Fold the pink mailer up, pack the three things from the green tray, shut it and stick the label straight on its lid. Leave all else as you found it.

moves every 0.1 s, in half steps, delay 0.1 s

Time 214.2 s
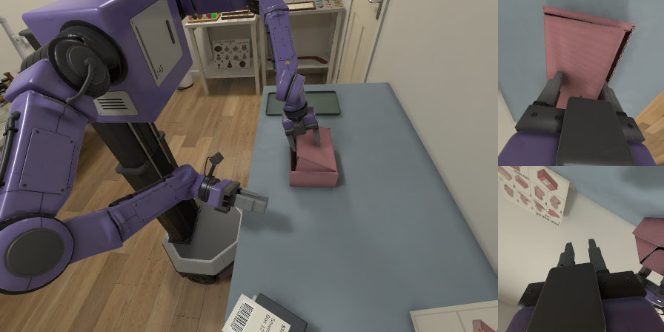C547 R499619325594514469515565574030e420566279 L535633391527596496404527510068e506538465

R441486398441508524500 L495518502503500523500
R439490397446508522500 L496514502503500523500
R440494395451506521500 L494514503502500522500
R440496395452508519500 L489518503502500522503
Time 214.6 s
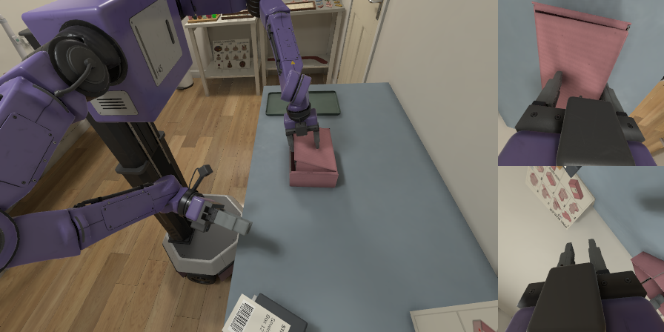C547 R488616309591515460507587548030e414552275 L534634391518598498402518511069e506540464

R441496393452508519500 L484522505502500522500
R441496398452508519500 L482524504501500519511
R439494397452506519500 L482520504501498514500
R440494404455506518500 L482516504501498510510
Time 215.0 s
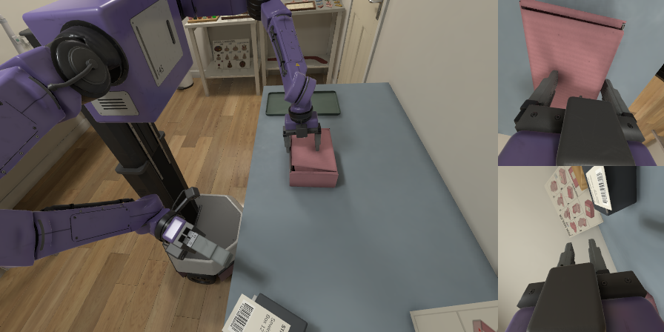C547 R478615291587513453498597523030e410540274 L532636392509600498401509511084e506542464

R455496429467504514500e495466502 L485516503
Re504484500 L490520501502500505500
L496520500
R501500498 L497518501
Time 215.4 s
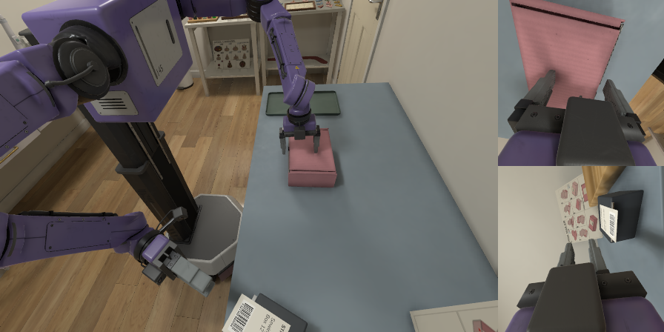C547 R471615280586511449491599506030e408533274 L530638392507600499401507510094e505543464

hold
hold
L499510502
hold
hold
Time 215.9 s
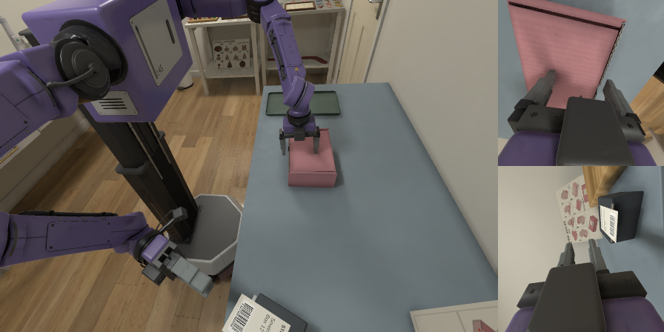C547 R471614280585511449491599506030e409533274 L530639392507600499401508510094e505544463

hold
hold
hold
R504502500
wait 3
R507540495 L499498502e500506504
R512580491500502500500 L499484502e501496507
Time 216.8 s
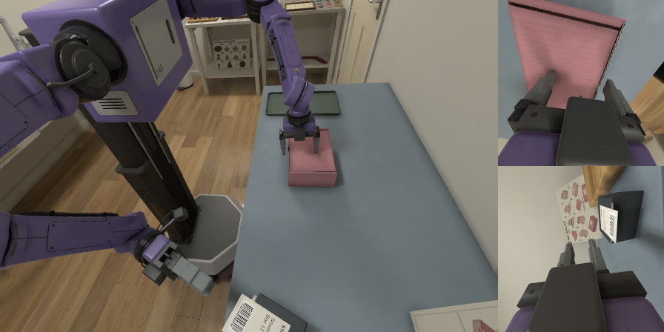C547 R471615280585511449491599506030e409534274 L530639392507600499401508510094e505544463

R517614487 L499468502e501486514
R518616485 L504450500500500504460e502474513
R527586481 L525436505500500504460e502472513
R536548477 L550428512500498504460e501472514
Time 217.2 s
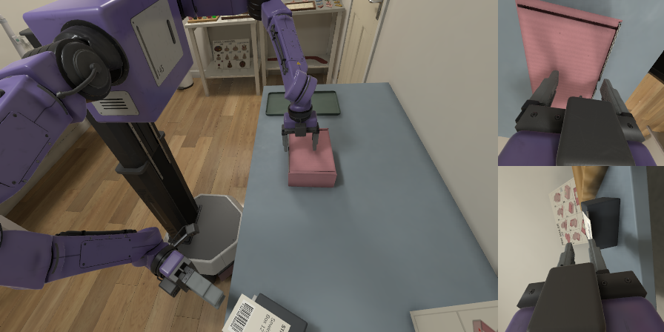C547 R474632278585510448492600505030e411548275 L530634392505600499401506511067e506542465

R545518473 L573422518502498505460e502474505
R548508472 L579422522501498507470e502478501
R534504480 L580420520501498507500e500478496
L577422518e500480491
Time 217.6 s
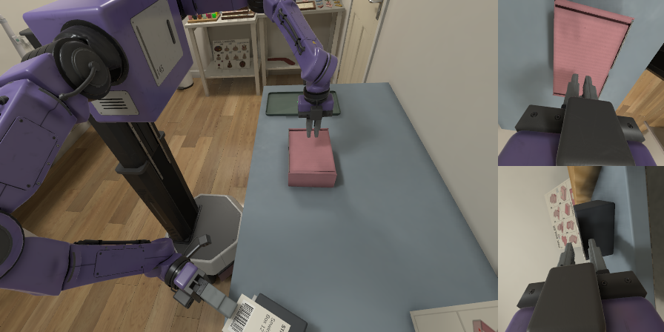C547 R481636274585510448491599505030e413553275 L541621395502600499400502510012e506538466

L555444513501498503500e500486488
L530468508e500492491
R500500500 Le500498496
R500500500500500500470
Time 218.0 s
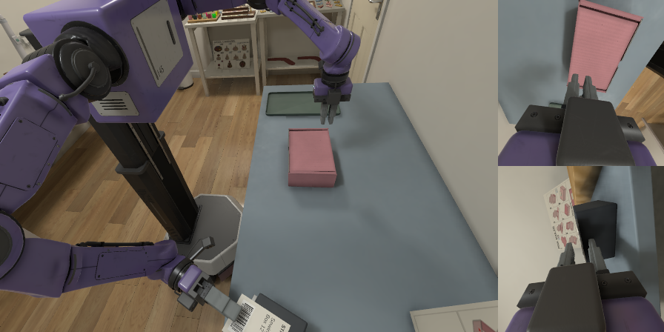C547 R483636273585511448491599506030e414553275 L550612397500600499400500509012e506535465

hold
hold
hold
hold
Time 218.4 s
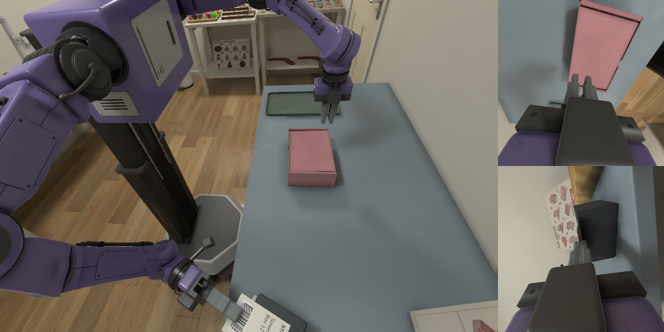C547 R483636273585510448491599505000e414553275 L550612397500600500400500509012e506535465

hold
R500500500
R499490502
R497476501
R494456503
R489442507
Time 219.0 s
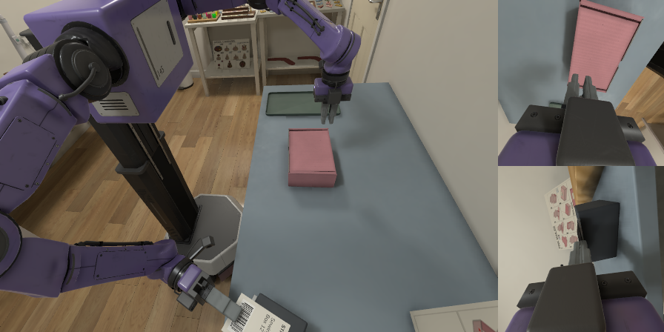C547 R483634273585510448491599505000e413552275 L550612397500600500400500509012e506535465

R479428513
R475424516498500499500
R479442513
hold
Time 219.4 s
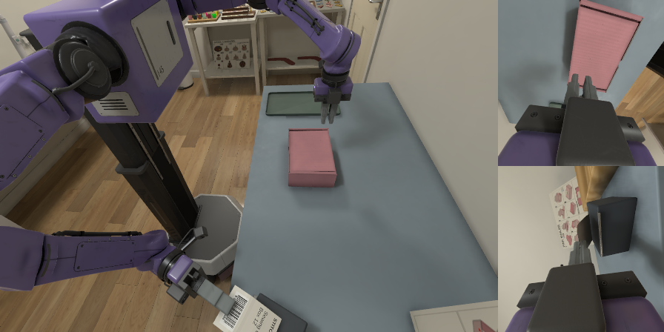C547 R480624274585511448491599506000e411542274 L550612397500600500400500509012e506535465

hold
hold
hold
hold
